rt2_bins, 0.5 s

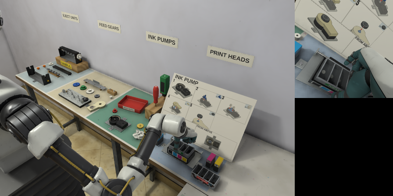R 496 -440 70, -1 2 -100, 100 -3 -1, 48, tips 15 4 125, 15 90 125, 6 44 73, -10 40 65, -22 39 58. Base. Camera -151 -775 803, 64 53 -55, 63 -78 -2

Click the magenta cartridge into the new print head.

0 144 62 149 126 128 128 128 128 128 128 128 128 128 128 128 128 128 128 128 129 128 129 128 128 128
